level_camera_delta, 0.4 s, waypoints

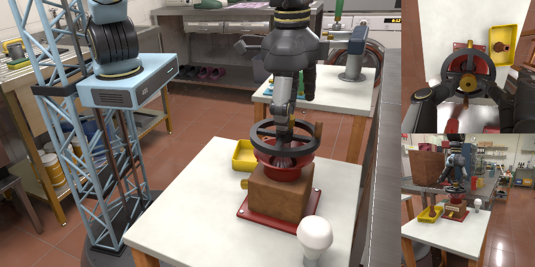R 147 286 542, 0 100 0, 43 0 90, 29, tips 0 -27 176, 30 111 168, 0 25 178, -30 112 167. Camera 1357, -4 50 87, 100 8 0

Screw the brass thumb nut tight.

R500499500500584500485t500513496i500497502m500479493r500487507
